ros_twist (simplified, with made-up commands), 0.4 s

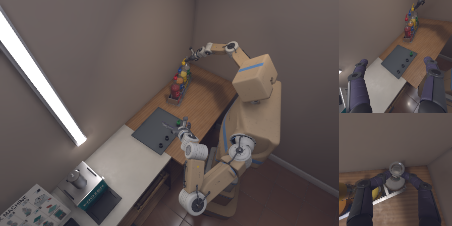R 544 -691 246, 63 -30 -72, -43 -90 1, 20, tips 0 -18 145, 0 19 146. L 370 159 487, 48 -69 -53, -87 -43 -23, 126, tips 0 75 146, 0 -74 147. Base. Camera 196 755 1397, 20 -57 -80, -94 -34 0

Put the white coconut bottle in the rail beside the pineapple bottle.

right_twist: {linear: {x: -0.001, y: 0.002, z: -0.007}, angular: {x: 0.00, y: 0.00, z: 0.00}}
right_gripper: {position: 0.005}
right_thumb: {thumb_x: 0.000, thumb_y: 0.000, thumb_z: 0.000}
right_index: {index_x: 0.000, index_y: 0.000, index_z: 0.000}
left_twist: {linear: {x: -0.001, y: 0.001, z: 0.000}, angular: {x: 0.00, y: 0.00, z: 0.00}}
left_gripper: {position: 0.126}
left_thumb: {thumb_x: 0.000, thumb_y: 0.000, thumb_z: 0.000}
left_index: {index_x: 0.000, index_y: 0.000, index_z: 0.000}
cmd_vel: {linear: {x: 0.000, y: 0.000}, angular: {z: 0.000}}
